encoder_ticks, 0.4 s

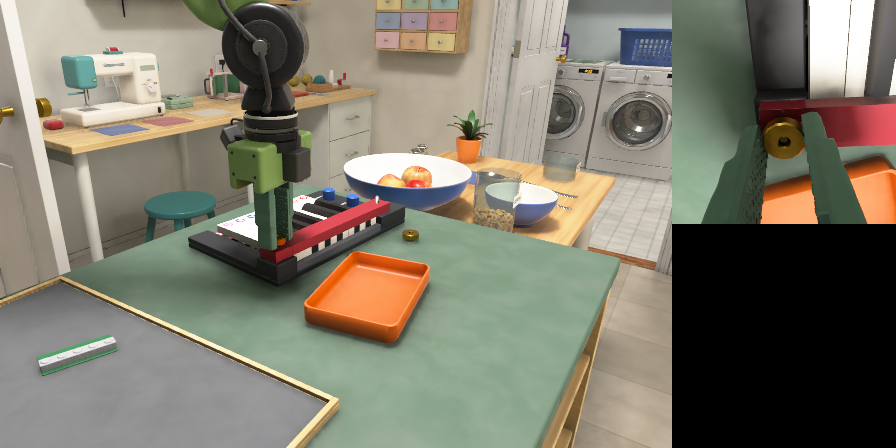R joints -2 33 109 0 38 -153, 794 31 890, 0 0 -100, 41 91 0, 25. Torso joints 531. Camera 910 -559 1158, -6 93 -37, 100 7 1
2020,2423,3288,2046,2479,304,25,531

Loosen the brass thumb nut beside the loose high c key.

2020,2423,3289,2047,2479,125,14,531
